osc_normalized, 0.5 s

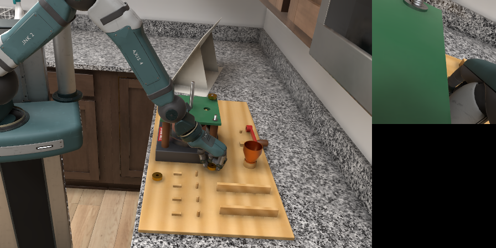R 211 564 947, -22 17 -96, 61 79 0, 12, tips 15 28 124, 15 65 126, 7 44 64. Base. Camera 980 180 1556, -82 31 -49, 31 95 8

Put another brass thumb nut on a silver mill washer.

[-0.004, 0.000, 0.545, 0.000, 0.000, 0.000, 1.00, 0.000, 0.000, 0.000, 0.000, 0.000, 0.000, 0.000, 0.006, -0.010, 0.000, 0.000, 0.000]
